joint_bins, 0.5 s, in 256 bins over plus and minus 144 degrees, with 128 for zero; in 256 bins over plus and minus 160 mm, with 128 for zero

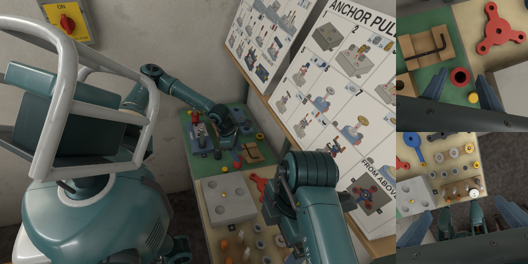R joints 116 33 -89 107 -65 98 -104, 383 -97 1122, 0 0 -100, 0 -100 0, 110. L joints 93 78 -109 119 -105 52 18, 440 309 897, 37 -20 -91, -46 -89 0, 50. Torso joints 389. Base. Camera 202 -268 1605, 9 72 -69, 99 -16 -3

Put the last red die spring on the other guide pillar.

128 128 128 128 128 128 128 255 125 127 127 126 125 124 129 117 128 128 128 128
